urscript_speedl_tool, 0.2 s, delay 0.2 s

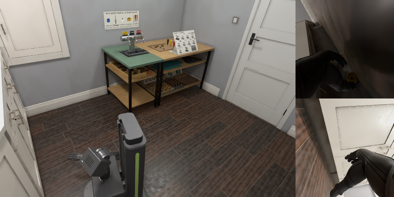R -602 1326 998, -65 61 45, -75 -47 -46, 81, tips 13 -10 103, 18 89 104, 3 90 105, -11 90 102, -24 88 86. L -509 1487 63, -75 42 -51, 51 -13 -85, 50, tips 13 -8 104, 20 -71 105, 5 -71 105, -8 -34 55, -18 -33 50. Base. Camera 1515, 3 55 84, 100 -5 0

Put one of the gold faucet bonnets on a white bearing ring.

speedl(in_tool([0.000, 0.000, 0.000, 0.00, 0.00, 0.00]), a=5) # right
rq_move(0) # right
set_thumb([0.000, 0.000, 0.000]) # right
set_index([0.000, 0.000, 0.000]) # right
set_middle([0.000, 0.000, 0.000]) # right
set_ring([0.000, 0.000, 0.000]) # right
set_little([0.000, 0.000, 0.000]) # right
speedl(in_tool([-0.010, -0.010, 0.044, 0.00, 0.00, 0.00]), a=5) # left
rq_move(95) # left
set_thumb([0.000, 0.000, 0.000]) # left
set_index([0.000, 0.000, 0.000]) # left
set_middle([0.000, 0.000, 0.000]) # left
set_ring([0.000, 0.000, 0.000]) # left
set_little([0.000, 0.000, 0.000]) # left
set_base([0.000, 0.000, 0.00])
